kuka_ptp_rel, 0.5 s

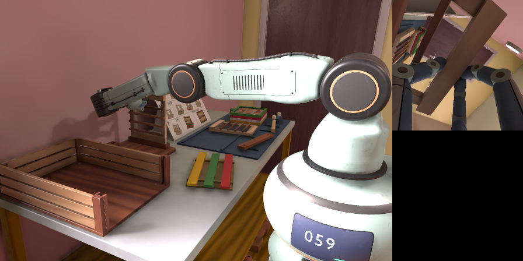R joints 92 88 26 -88 81 111, -292 -732 1038, -99 -10 -2, -2 -5 100, 16, tips 0 -26 146, 6 9 141, -8 9 142. Torso joints 318. Base. Camera 671 -5 1253, -85 -44 -30, -46 89 2

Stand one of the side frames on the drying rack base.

PTP_REL {A1 -0.05, A2 1.60, A3 1.25, A4 -1.20, A5 -1.54, A6 3.19}
GRIP(2.3)
